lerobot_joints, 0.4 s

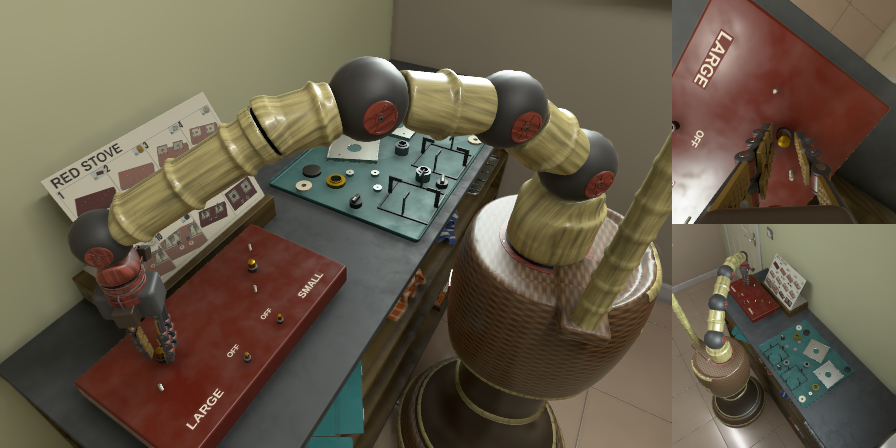R joints -34 52 14 50 0 63 -80, 692 438 106, 0 0 -100, 92 40 0, 28. Torso joints 257. Base. Camera 235 768 816, 24 -70 -67, -95 -31 -2
{"j1.pos": -33.5, "j2.pos": 52.0, "j3.pos": 14.3, "j4.pos": 50.3, "j5.pos": -0.2, "j6.pos": 63.2, "j7.pos": -79.8, "grip.pos": 21, "t1.pos": 256.8, "forward.pos": 0.0, "left.pos": 0.0, "turn_left.pos": 0.0}

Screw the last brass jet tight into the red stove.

{"j1.pos": -33.5, "j2.pos": 51.7, "j3.pos": 14.4, "j4.pos": 50.4, "j5.pos": -0.1, "j6.pos": 62.9, "j7.pos": -133.6, "grip.pos": 17, "t1.pos": 256.8, "forward.pos": 0.2, "left.pos": 0.1, "turn_left.pos": 0.0}
